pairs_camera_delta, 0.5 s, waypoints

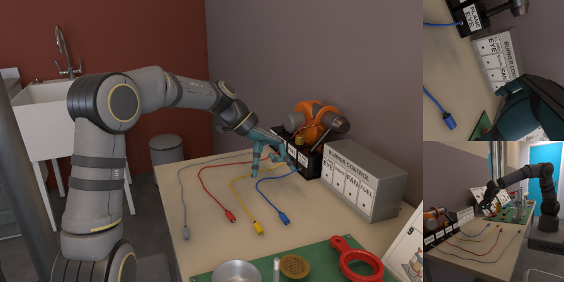R 150 70 759, 16 99 -6, 97 -15 20, 61, tips 13 -11 103, 13 89 104, 5 37 62. Base. Camera 509, -6 -91 -42

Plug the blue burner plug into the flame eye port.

position x=+1 y=+31 z=+13 grip=-1 thumb thumb_x=+0 thumb_y=+0 thumb_z=+0 index index_x=+1 index_y=+0 index_z=+0 middle middle_x=+0 middle_y=+0 middle_z=+0
